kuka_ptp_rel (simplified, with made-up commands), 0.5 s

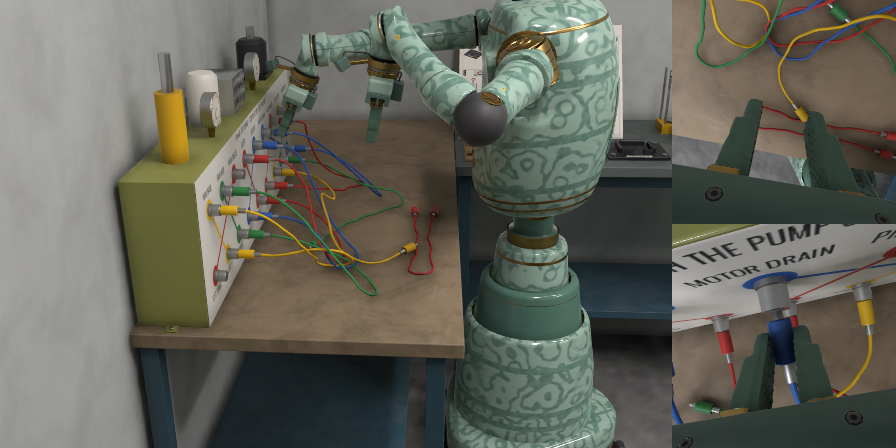R joints 90 -2 -79 63 89 -103 96, 607 45 1036, 42 1 -91, -1 -100 -1, 16. L joints 71 73 -41 132 144 -137 107, 371 327 1113, 18 0 -98, 0 -100 0, 34. Torso joints 347. Base. Camera 249 1916 1586, 12 -91 -39, -99 -11 -3

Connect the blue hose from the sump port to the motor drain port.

R: PTP_REL {A1 0.12, A2 -2.22, A3 0.91, A4 -6.49, A5 -1.32, A6 2.61, A7 -5.25}
R: GRIP(0.2)
L: PTP_REL {A1 -0.11, A2 -0.30, A3 -0.10, A4 -0.49, A5 -0.21, A6 -0.14, A7 -0.19}
